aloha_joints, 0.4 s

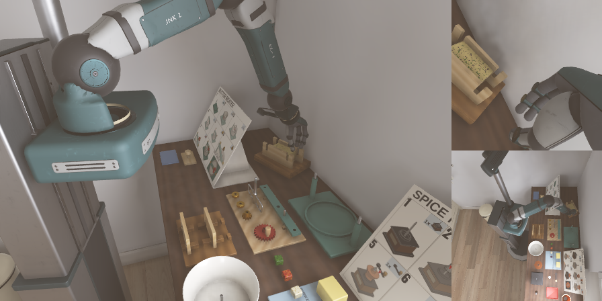R joints -32 62 92 -11 -8, 582 340 951, 5 -6 -100, 79 62 0, 20, tips 15 29 124, 24 64 125, 6 65 125. Torso joints 848. Base. Camera 281 -547 1456, 5 87 -50, 100 -7 -2
[-0.561, 1.077, 1.600, -0.188, -0.131, 0.21, 0.015, 0.029, 0.124, 0.024, 0.064, 0.125, 0.006, 0.065, 0.125, 0.848, 0.000, 0.000, 0.000]

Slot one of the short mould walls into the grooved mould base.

[-0.559, 1.098, 1.590, -0.200, -0.134, 0.22, 0.015, 0.029, 0.124, 0.024, 0.065, 0.125, 0.006, 0.065, 0.125, 0.848, 0.000, 0.000, 0.000]
